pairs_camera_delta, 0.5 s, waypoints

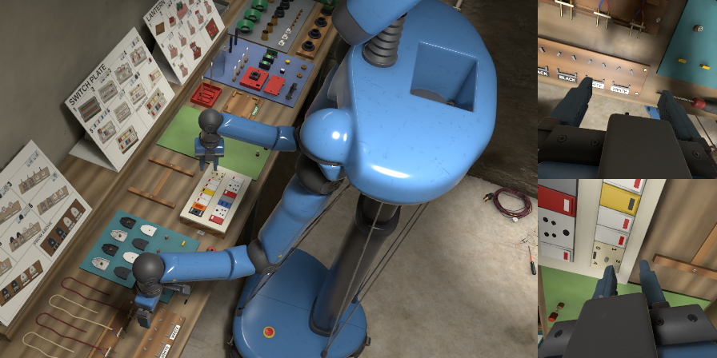R -207 -45 1811, -11 61 78, -99 2 -16, 34. L -316 350 1439, -12 60 79, 28 -74 61, 94. Base. Camera 1508, 11 -60 -79

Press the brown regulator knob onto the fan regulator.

R: position x=-39 y=-78 z=+68 rotation rx=+3.6 ry=-17.8 rz=-22.9 | base forward=+0 left=+0 turn_left=+0.0
